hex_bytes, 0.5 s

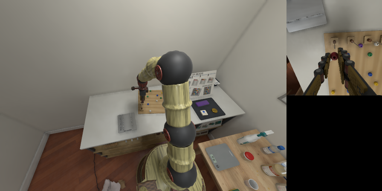R -4 739 544, 0 100 0, -3 0 100, 20. Base. Head -11 51. Camera 1746, 0 77 63, 100 0 0

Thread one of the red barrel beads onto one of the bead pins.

87B8248CA800800800E29800800800800800
